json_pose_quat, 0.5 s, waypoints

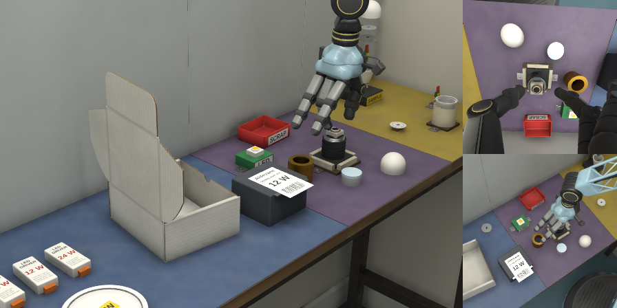R 521 -62 128, 1 0 -100, 40 91 1, 57, tips 0 -41 176, 30 124 157, 0 39 178, -30 117 164. Camera 198 1558 820, 30 -85 -44, -94 -34 1
{"arm": {"position": [0.521, -0.062, 0.128], "rotation": [0.003, 0.206, 0.978, 0.002], "gripper": 0.057, "thumb": [0.000, -0.041, 0.176], "index": [0.030, 0.124, 0.157], "middle": [0.000, 0.039, 0.178], "ring": [-0.030, 0.117, 0.164]}}

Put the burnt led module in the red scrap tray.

{"arm": {"position": [0.529, -0.074, 0.126], "rotation": [0.001, 0.207, 0.978, 0.001], "gripper": 0.058, "thumb": [0.000, -0.042, 0.176], "index": [0.030, 0.125, 0.158], "ring": [-0.030, 0.125, 0.156]}}
